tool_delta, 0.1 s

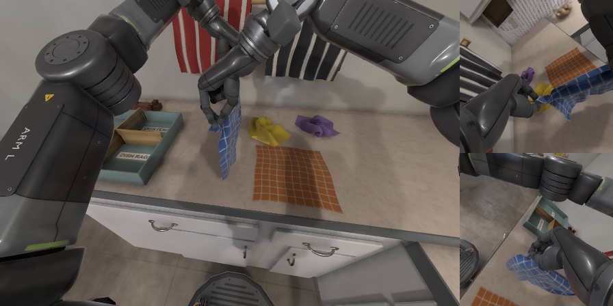R -21 182 293, 0 100 0, -99 0 13, 0, tips 19 48 121, 26 57 126, 6 51 123, -10 43 56, -22 42 51. L 7 153 491, 1 100 0, -100 1 6, 0, tips 11 -42 124, 17 -52 126, 6 -45 63, -10 -43 56, -22 -42 51. Base. Head 8 42. Camera 430, 0 69 72, 100 0 0

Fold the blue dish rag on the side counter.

R500500500t503531480i493476488m499485490r500500500l500500500 L500500500t507478491i503523489m500500500r500500500l501500500
